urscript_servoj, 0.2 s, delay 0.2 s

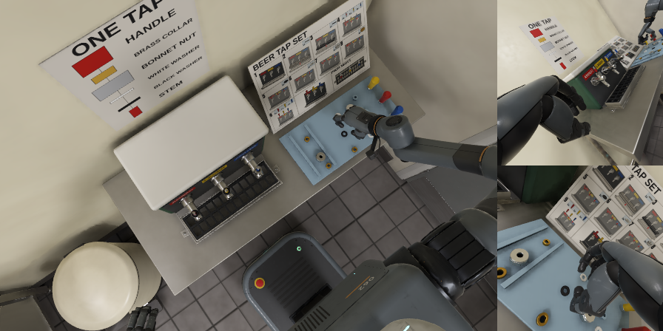R joints -19 76 -38 97 -13 -8 83, 385 -438 868, 0 0 -100, 100 9 0, 14, tips 17 25 108, 26 68 109, 6 44 75, -13 40 66. L joints -40 41 9 93 -49 58 69, 329 371 977, 37 -39 -84, -60 59 -54, 22, tips 17 -27 123, 25 -66 124, 6 -66 125, -14 -66 121. Torso joints 842. Base. Camera 316 44 2107, 15 -13 -98, -65 -76 0
servoj([-0.3236, 1.3279, -0.6618, 1.6890, -0.2232, -0.1437, 1.4532]) # right
rq_move(219) # right
set_thumb([0.017, 0.025, 0.108]) # right
set_index([0.026, 0.068, 0.109]) # right
set_middle([0.006, 0.044, 0.075]) # right
set_ring([-0.013, 0.040, 0.066]) # right
servoj([-0.6953, 0.7158, 0.1592, 1.6172, -0.8467, 1.0138, 1.1979]) # left
rq_move(197) # left
set_thumb([0.017, -0.027, 0.123]) # left
set_index([0.025, -0.066, 0.124]) # left
set_middle([0.006, -0.066, 0.125]) # left
set_ring([-0.014, -0.066, 0.121]) # left
set_torso([0.842])
set_base([0.000, 0.000, 0.0000])

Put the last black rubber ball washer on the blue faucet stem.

servoj([-0.2966, 1.2520, -0.6749, 1.5977, -0.2347, -0.1085, 1.4152]) # right
servoj([-0.6960, 0.7153, 0.1593, 1.6181, -0.8470, 1.0133, 1.1973]) # left
rq_move(196) # left
set_base([0.000, 0.000, -0.0003])
